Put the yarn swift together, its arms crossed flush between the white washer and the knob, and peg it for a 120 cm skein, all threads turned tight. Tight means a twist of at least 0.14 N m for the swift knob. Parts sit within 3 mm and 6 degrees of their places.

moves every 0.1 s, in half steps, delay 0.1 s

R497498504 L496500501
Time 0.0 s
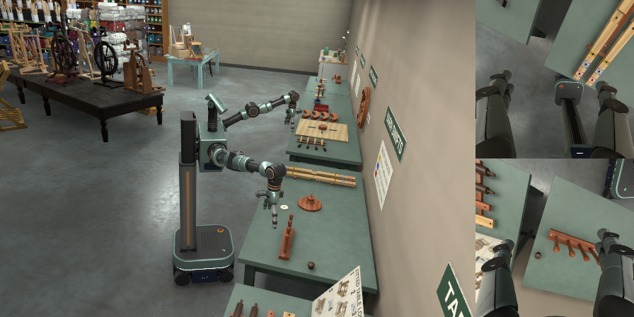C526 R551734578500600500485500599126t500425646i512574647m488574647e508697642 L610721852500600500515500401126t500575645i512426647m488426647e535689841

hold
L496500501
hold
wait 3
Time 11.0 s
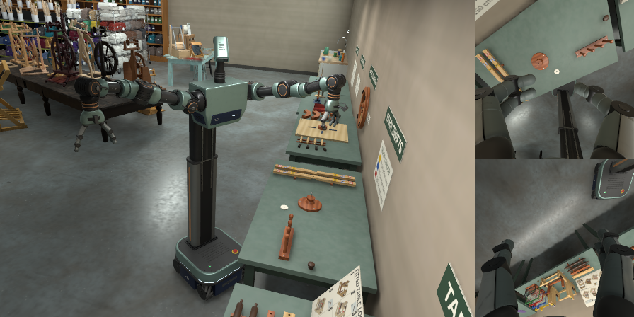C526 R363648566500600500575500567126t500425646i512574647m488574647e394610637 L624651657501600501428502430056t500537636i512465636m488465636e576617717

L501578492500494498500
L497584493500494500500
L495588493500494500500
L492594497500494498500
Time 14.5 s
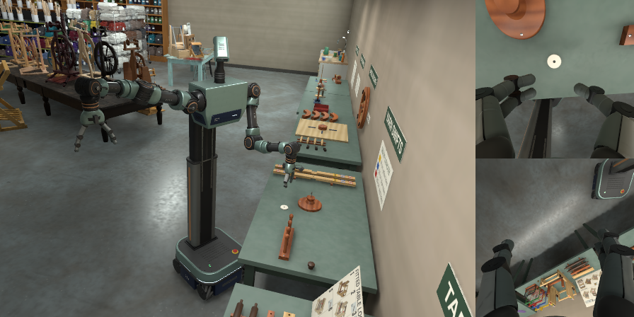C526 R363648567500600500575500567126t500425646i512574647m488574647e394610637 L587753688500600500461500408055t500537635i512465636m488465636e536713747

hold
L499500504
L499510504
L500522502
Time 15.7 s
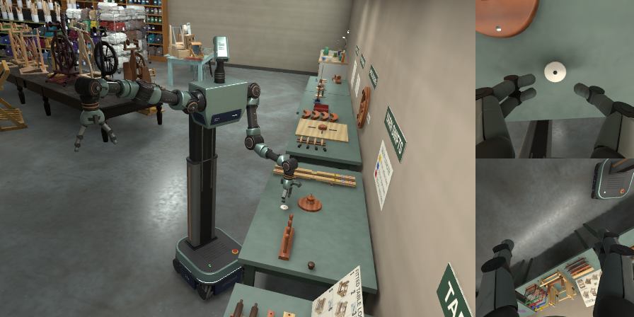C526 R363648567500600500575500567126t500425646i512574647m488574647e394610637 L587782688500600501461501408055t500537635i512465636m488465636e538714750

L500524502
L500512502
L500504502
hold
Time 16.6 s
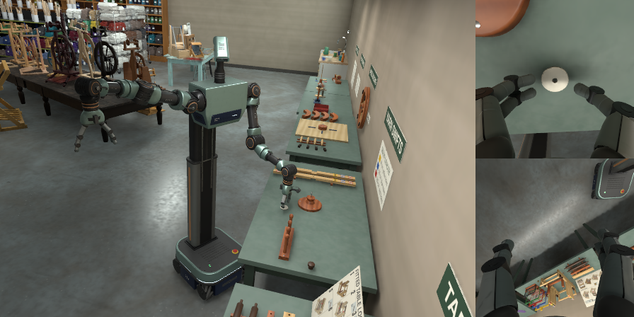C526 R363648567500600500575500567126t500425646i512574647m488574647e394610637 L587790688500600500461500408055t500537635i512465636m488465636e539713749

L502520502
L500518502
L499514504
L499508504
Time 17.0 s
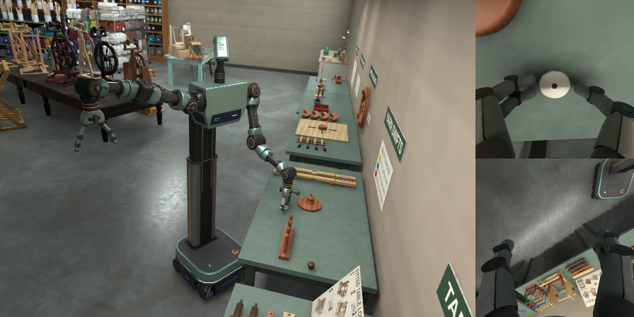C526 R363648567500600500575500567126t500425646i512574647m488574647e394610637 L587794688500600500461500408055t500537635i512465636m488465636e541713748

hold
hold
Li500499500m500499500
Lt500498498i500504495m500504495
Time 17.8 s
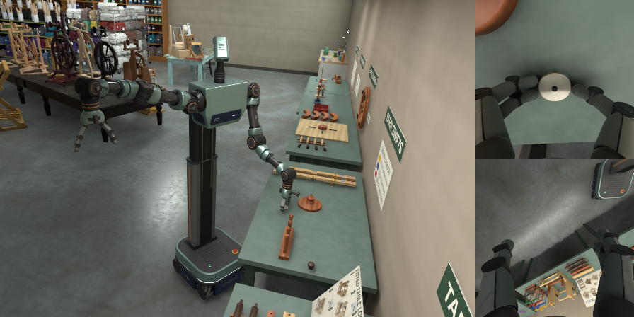C526 R363648566500600500575500567126t500425646i512574647m488574647e394610637 L587796688500600500461500408046t500533630i512469631m488469631e541713748

L500502502t500499500i500505500m500505500
Lt500501502i500505500m500501500
Lt500502502i500505500m500499500
L499502504t500500501i500500499m500501500
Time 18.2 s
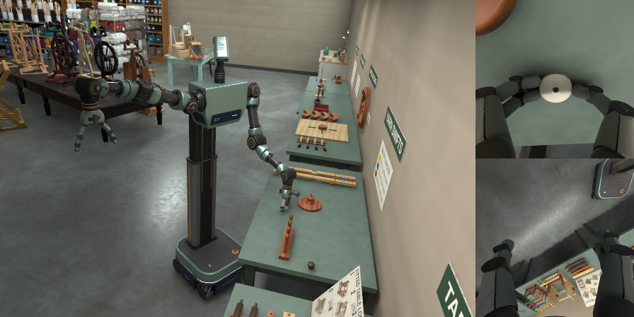C526 R363648567500600500575500567126t500425646i512574647m488574647e394610637 L587796688500600500461500408042t500533630i512474631m488473631e541713748

Lt500498499i500501499m500503499
Lt500497499
Li500502499
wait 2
L499490504t500496499i500504500m500504500
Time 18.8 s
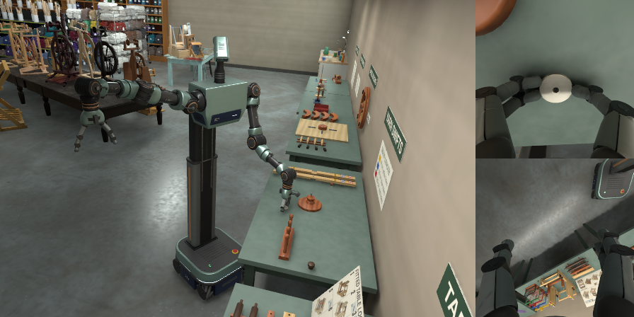C526 R363648567500600500575500567126t500425646i512574647m488574647e394610637 L587797688500600500461500408041t500532629i512474630m488473630e541713748

L501478504
L505458505
L513440508500498500500
L534426516500496500500
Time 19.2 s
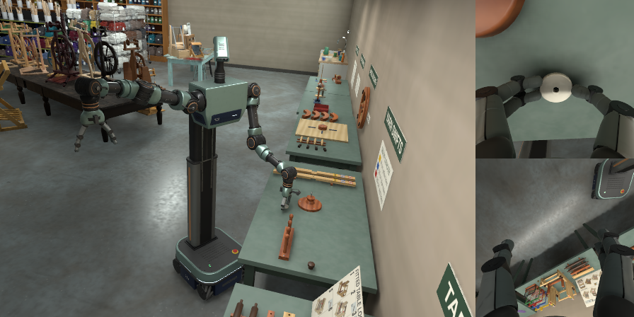C526 R363648567500600500575500567126t500425646i512574647m488574647e394610637 L588792688500600500461500408040t500532630i512475631m488474631e540713749

L553420523500494500500
L566424528500492502500
L576430531500490502500
L583442535500490500500
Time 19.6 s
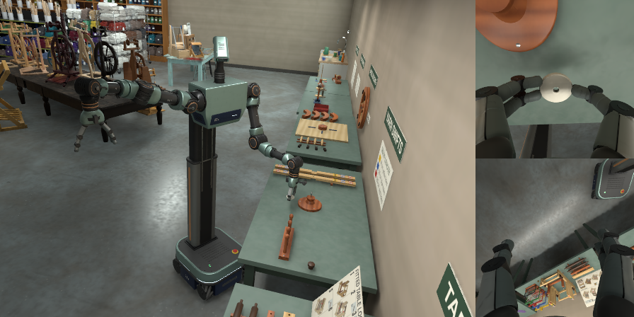C526 R363648567500600500575500567126t500425646i512574647m488574647e394610637 L597777692500600500465500406040t500532630i512475631m488474631e546713753

L585452535500490500500
L577470534500492500500
L566486530500494500500
L545500520500496500500
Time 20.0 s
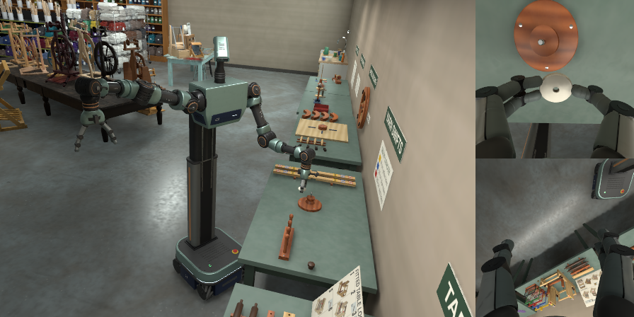C526 R363648567500600500575500567126t500425646i512574647m488574647e394610637 L615767699500600500472500404040t500532630i512475631m488474631e559710756

L528504513500496500500
L511504508
L503500505
hold
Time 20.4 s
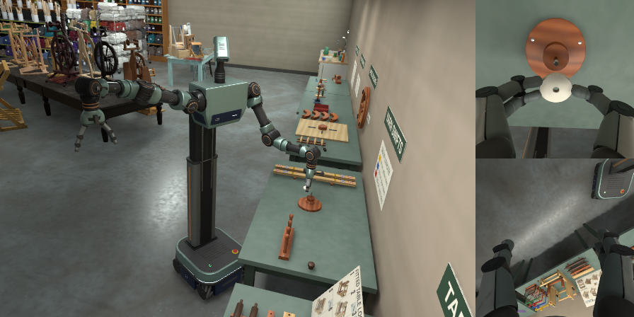C526 R363648567500600500575500567126t500425646i512574647m488574647e394610637 L622767701500600500474500403040t500532630i512475631m488474631e564707757

hold
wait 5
L506500501
L514504498
L527506497
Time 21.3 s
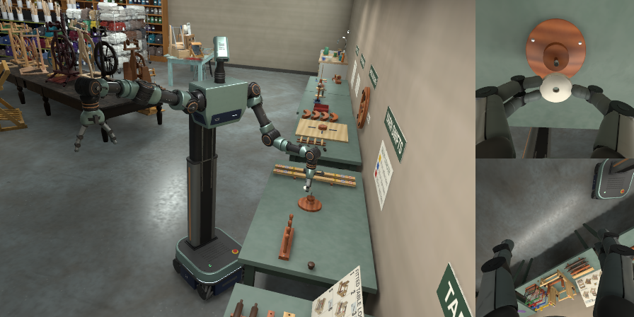C526 R363648567500600500575500567126t500425646i512574647m488574647e394610637 L622768701500600500474500403040t500532630i512475631m488474631e566706756

L533510496
L529510497
L518512499
L508510501
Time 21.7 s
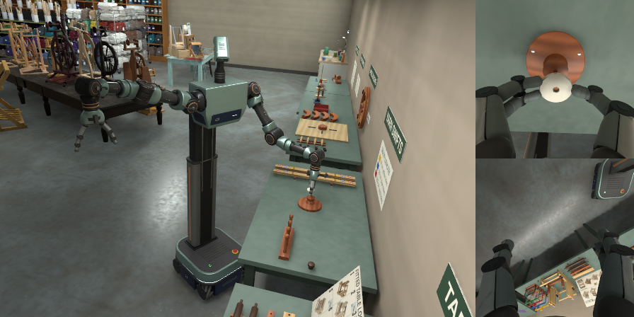C526 R363648567500600500575500567126t500425646i512574647m488574647e394610637 L628770700500600500474500403040t500532630i512475631m488474631e570703752

L502508502
L499508504
L500508502
hold
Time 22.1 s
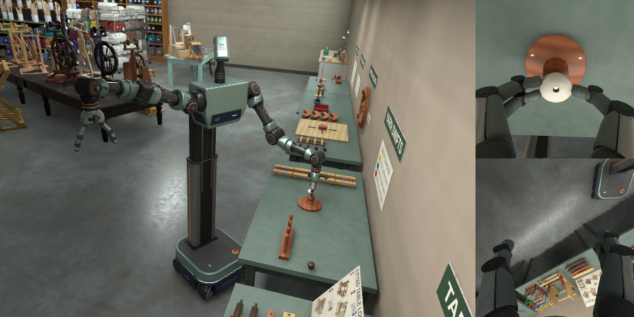C526 R363648567500600500575500567126t500425646i512574647m488574647e394610637 L629772700500600500474500403040t500532630i512475631m488474631e570702752

L500502502
hold
hold
hold
L499508504
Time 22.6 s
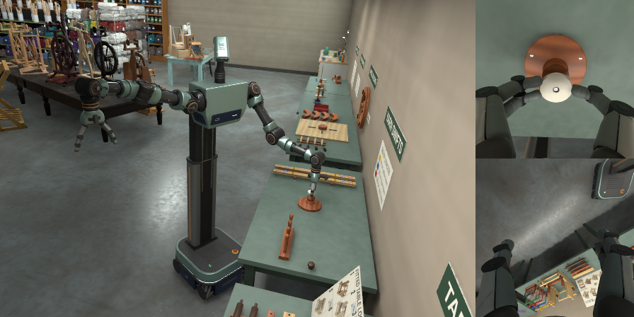C526 R363648567500600500575500567126t500425646i512574647m488574647e394610637 L629773700500600500474500403040t500532630i512475631m488474631e570702752

L499518504
L500528502
L500532502
L500528502
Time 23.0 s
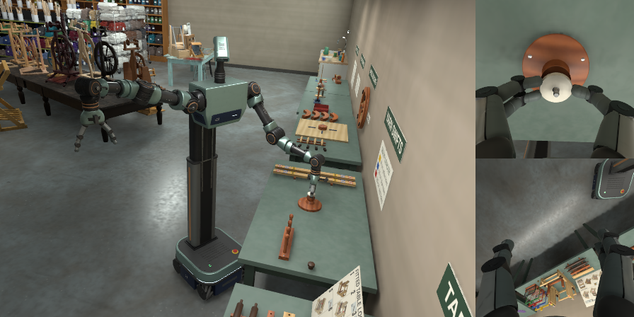C526 R363648567500600500575500567126t500425646i512574647m488574647e394610637 L629779700500600500474500403040t500532630i512475631m488474631e571701750

L500520502
L499510504
hold
hold
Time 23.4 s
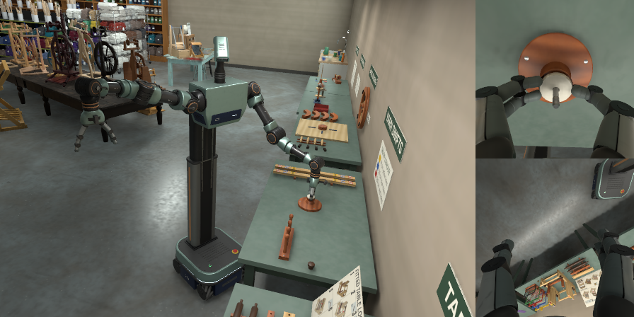C526 R363648567500600500575500567126t500425646i512574647m488574647e394610637 L629781700500600500474500403040t500532630i512475631m488474631e571700749

hold
Lt500498501i500501501m500502501
Lt500507510i500490510m500491510
Lt500521516i500471516m500472516
Lt500537514i500461515m500462515
Lt500533506i500458510m500466506
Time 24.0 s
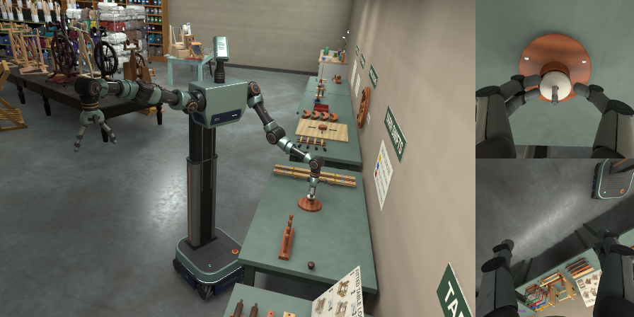C526 R362648567500600500575500567126t500425646i512574647m488574647e394610637 L629779698501600500474500403065t500546643i512471640m488457645e571700749

Lt500517501m500481501
Lt500509499
Li500493499m500494499
Lt500503499i500495499m500496499
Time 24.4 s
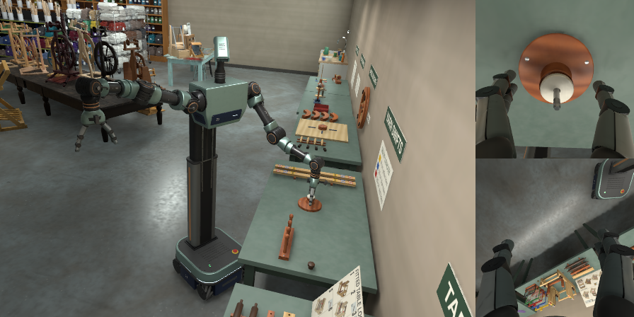C526 R364647566500600500575500567126t500425646i512574647m488574647e394610637 L629782700500600500474500403124t500572646i512431648m488430648e571700749

L496490501t500491499i500507499m500507499
L498480502t500488500i500511500m500511500
L502460502t500489499i500510499m500511499
L501438504t500491499i500510499m500510499
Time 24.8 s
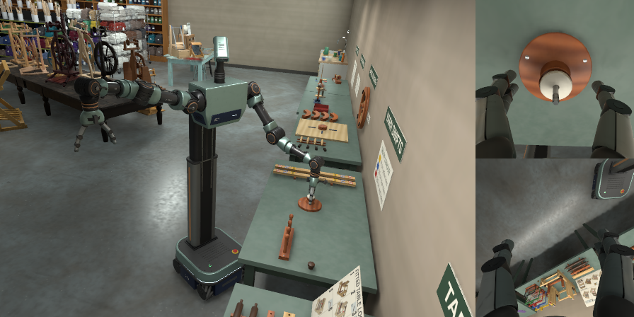C526 R363648567500600500575500567126t500425646i512574647m488574647e394611637 L629780699500600500474500403114t500567646i512435647m488435647e570701750

L501422506t500493500i500511500m500511500
L500416510t500494500i500512500m500512500
L504432525t500495500i500512500m500512500
L508462548t500494500i500512500m500512500
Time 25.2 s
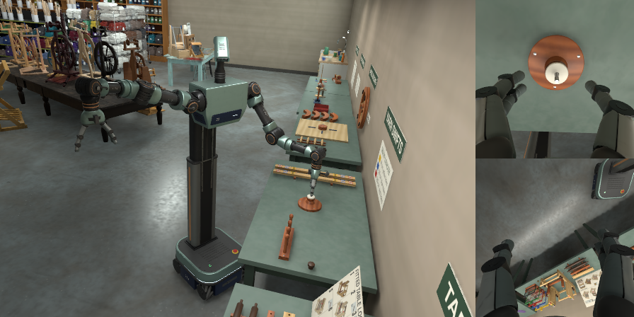C526 R363648567500600500575500567126t500425646i512574647m488574647e394610637 L629765700500600500474500403092t500557646i512448647m488448647e570703754

L511490567t500492500i500512500m500512500
L514504573t500491500i500511500m500511500
L515510578t500491500i500505500m500505500
L513512579t500491500i500504500m500504500
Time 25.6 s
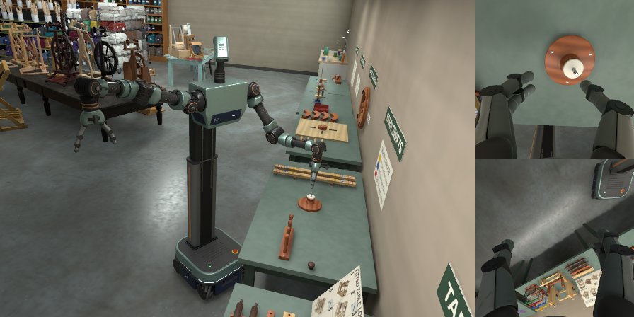C526 R363648567500600500575500567126t500425646i512574647m488574647e394610637 L631761712500600500474500403069t500548646i512462647m488462647e572705765

L513512579t500491500m500502500
L514514584t500498500i500503500m500503500
L516516594t500488498i500511498m500511498
L517516600t500498500i500502500m500502500
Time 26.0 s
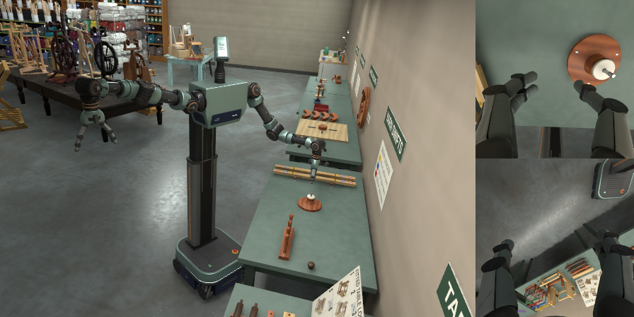C526 R363648567500600500575500567126t500425646i512574647m488574647e394610637 L634763729500600500474500403056t500539646i512466647m488466647e573705780

L519516603t500487498i500507499m500507499
L518516609t500501501i500495501m500495501
L518516609
L518516609t500505501
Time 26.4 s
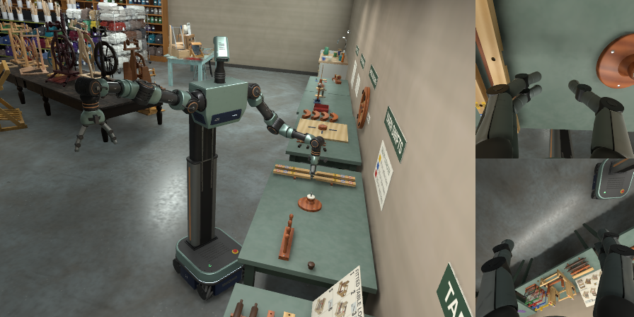C526 R363648567500600500575500567126t500425646i512574647m488574647e394611637 L638767750500600500474500403041t500530645i512471646m488472646e575700798

L518516607m500497500
L517518611
L517518611
L519516611
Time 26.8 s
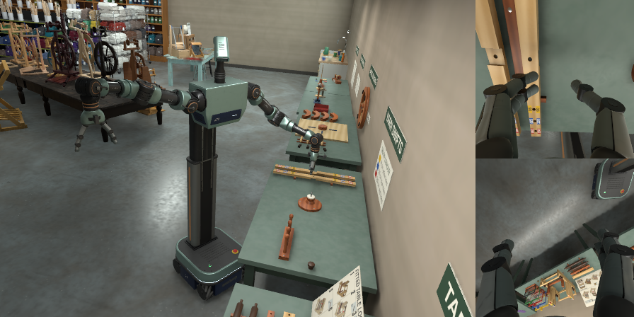C526 R363648567500600500575500567126t500425646i512574647m488574647e394611637 L642771772500600500474500403051t500535646i512466647m488466647e577691812

L518518607
L518520605
L513526588
L510532559
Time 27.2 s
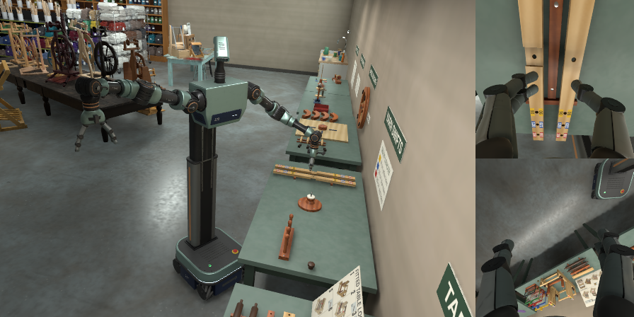C526 R363648567500600500575500567126t500425646i512574647m488574647e394611637 L647775795500600500474500403051t500535646i512466647m488466647e578685819

L503532531
L500520512
L499510504
L500504502
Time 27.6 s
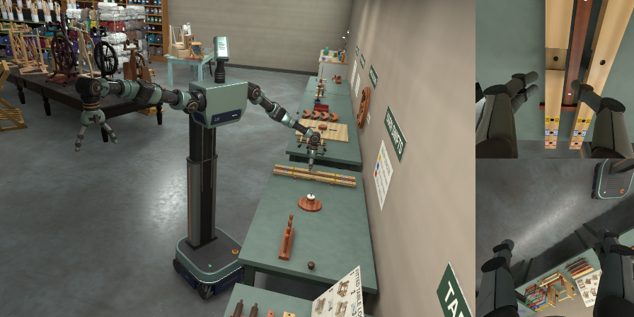C526 R363648567500600500575500567126t500425646i512574647m488574647e394610637 L648781803500600500474500403051t500535646i512466647m488466647e578687816

hold
hold
hold
hold
hold
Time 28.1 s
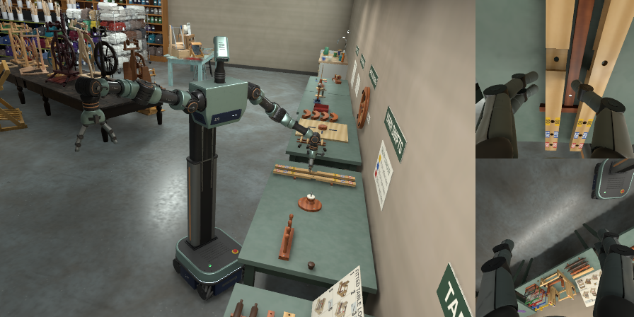C526 R363648567500600500575500567126t500425646i512574647m488574647e394610637 L648782803500600500474500403051t500535646i512466647m488466647e578687816

L498500500
hold
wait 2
L500506500
L500516500
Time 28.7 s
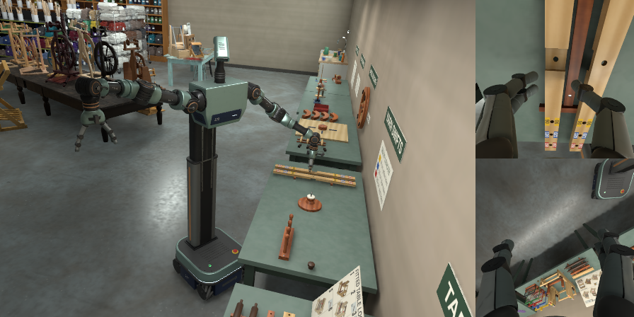C526 R363648567500600500575500567126t500425646i512574647m488574647e394610637 L648782803500600500474500403051t500535646i512466647m488466647e578687816

L500522500
L500524500t500496500i500504500m500504500
L500522500t500495500i500505500m500505500
L498520502t500495500i500505500m500505500
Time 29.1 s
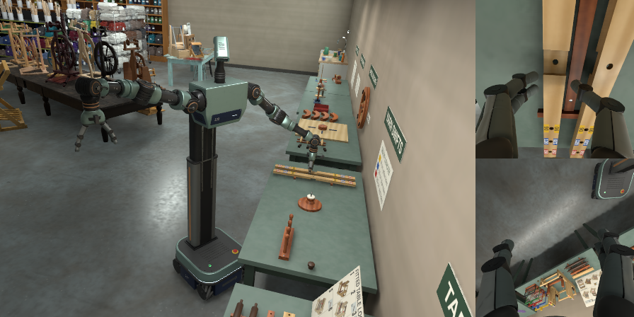C526 R363648567500600500575500567126t500425646i512574647m488574647e394610637 L648787802500600500474500403048t500533646i512468647m488468647e579690811

L500510502t500495500i500505500m500505500
Lt500495500i500505500m500505500
Lt500494500i500505500m500505500
L498500502t500494500i500505500m500505500
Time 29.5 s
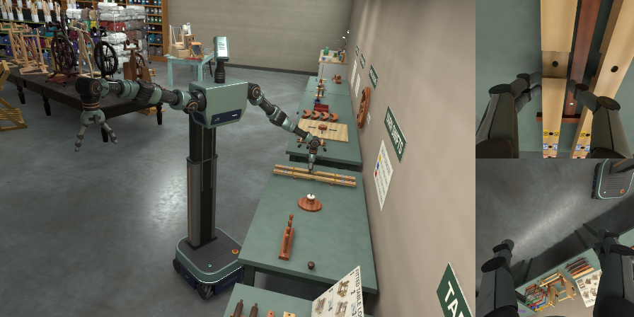C526 R363648567500600500575500567126t500425646i512574647m488574647e394610637 L648789802500600500474500403036t500527646i512474647m488473647e579691809

Lt500497500i500501500m500505500
Lt500493498i500505499m500505499
Lt500481492i500515495m500514495
Lt500471486i500523491m500522491
L500498502t500469485i500525491m500524491
L500490502t500469485i500525491m500524491
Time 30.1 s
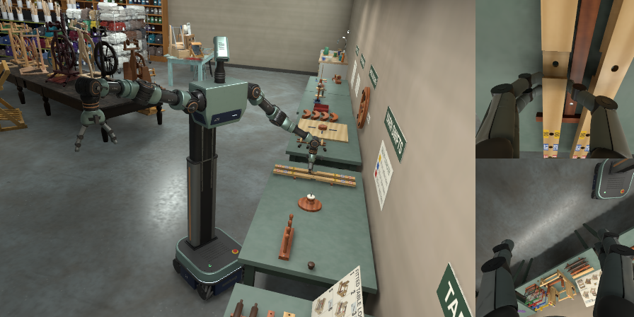C526 R363648567500600500575500567126t500425646i512574647m488574647e394611637 L648789802500600500474500403030t500523645i512476646m488476646e579691809

L500480502
L500468502
L499458504
L500444502
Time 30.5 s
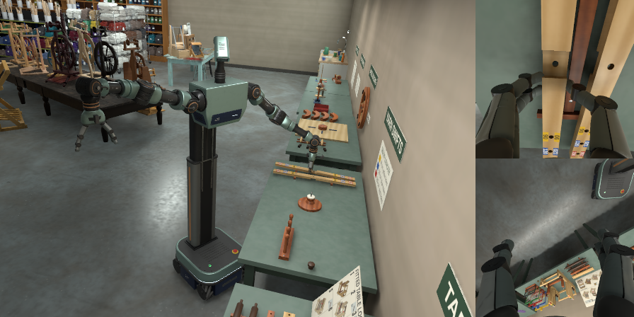C526 R363648567500600500575500567126t500425646i512574647m488574647e394611637 L648786802500600500474500403029t500523645i512476647m488476646e579690812

L500434500498502500500
L498428487498508498500
L497428471498514498500
L493446448498524498500
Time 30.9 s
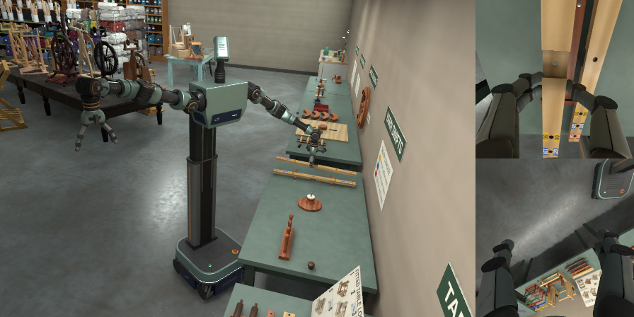C526 R363647567500600500575500567126t500425646i512574647m488574647e394610637 L648773802500600500472500404029t500523645i512476647m488476646e579680822

L492462430496532497500
L491474421497536495500
L492478419497538495500
L491482421497538495500
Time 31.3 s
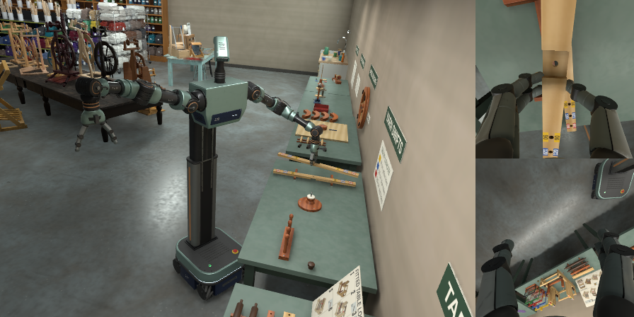C526 R363648567500600500575500567126t500425646i512574647m488574647e394610637 L647764788502600498452500412029t500523645i512476647m488476646e580677824

L492484419496538497500
L492484419496538497500
L494486420498538498500
L493488422498538498500
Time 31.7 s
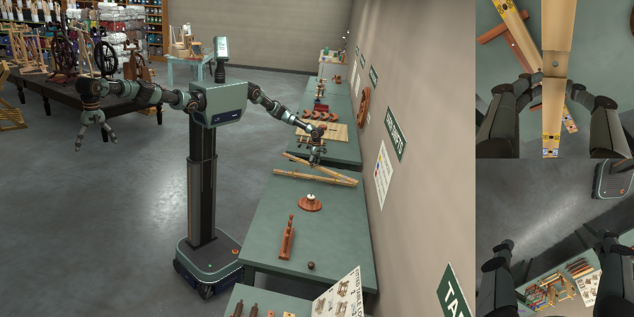C526 R363648567500600500575500567126t500425646i512574647m488574647e394610637 L645761771504600496430499429029t500523645i512476647m488476646e579684818

L492490419498538498500
L491494421498536498500
L492496419498536500500
L492498419500538500500
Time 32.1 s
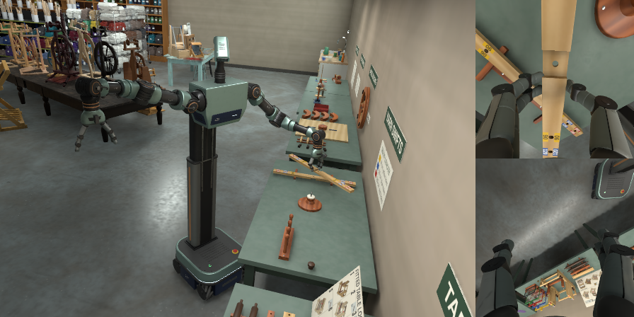C526 R363648567500600500575500567126t500425646i512574647m488574647e394610637 L643760753503600494413500451029t500523645i512476647m488476646e578694806

L493500422500538500500
L492504419500538500500
L492504419498538500500
L492506419498538500500
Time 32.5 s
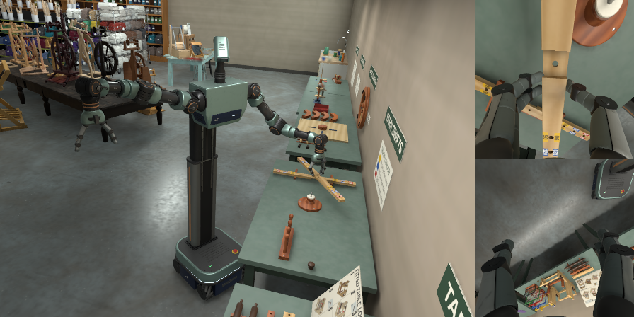C526 R363648567500600500575500567126t500425646i512574647m488574647e394610637 L642760736501600494403500476029t500523645i512476647m488476646e578700788

L492506419498538498500
L492506419500538498500
L493506424500536500500
L495506434498532500500
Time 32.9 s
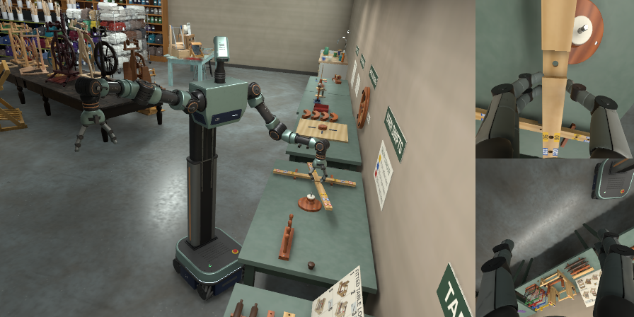C526 R363648567500600500575500567126t500425646i512574647m488574647e394610637 L640762718500600494400500504029t500523645i512476647m488476646e577702771

L495506448498526500500
L496504465498518500500t500470486i500526490
L497500479498510500500
L499498494498504500500
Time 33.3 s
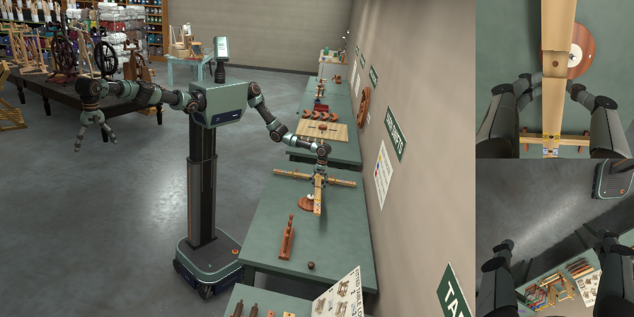C526 R363648566500600500575500567126t500425646i512574647m488574647e394610637 L639764706498600493403500524029t500523645i512476647m488476646e577700759

hold
hold
L500498502500500500500
hold
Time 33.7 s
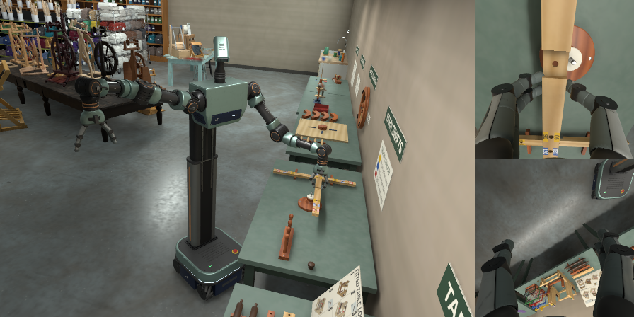C526 R363648567500600500575500567126t500425646i512574647m488574647e394610637 L638764705498600493403500526029t500523645i512476647m488476646e577699758

L500496502
hold
hold
L501496506
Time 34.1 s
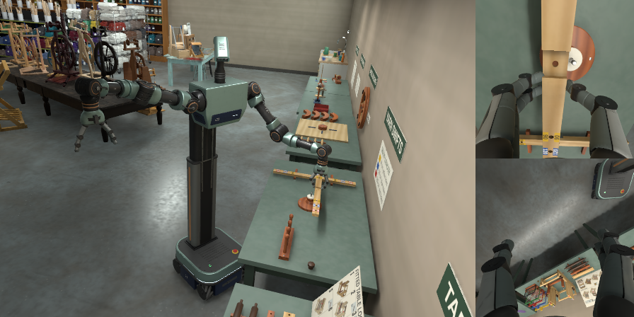C526 R363648567500600500575500567126t500425646i512574647m488574647e394611637 L639764705498600493403500526029t500523645i512476647m488476646e577699757

L501496506
hold
hold
hold
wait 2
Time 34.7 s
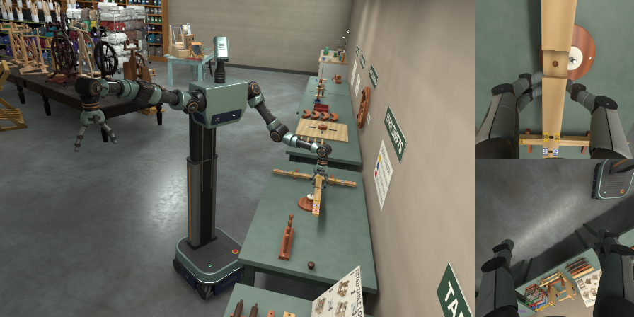C526 R363648567500600500575500567126t500425646i512574647m488574647e394610637 L639764705498600493403500526029t500523645i512476647m488476646e577699758

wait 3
L493498505
L487500506
L474502508500500500500
L468502511
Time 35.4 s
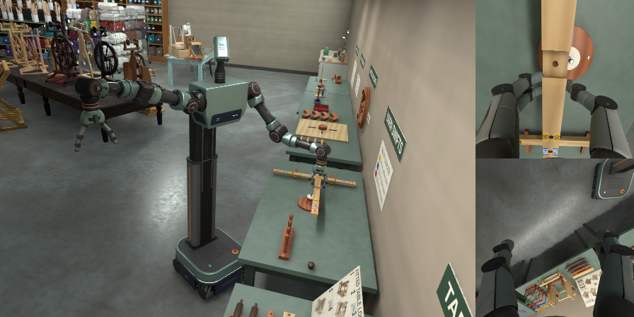C526 R363648567500600500575500567126t500425646i512574647m488574647e394610637 L637764706498600493403500526029t500523645i512476647m488476646e576700759

L468506511
L474508510500500500500
L485510506
L495510503
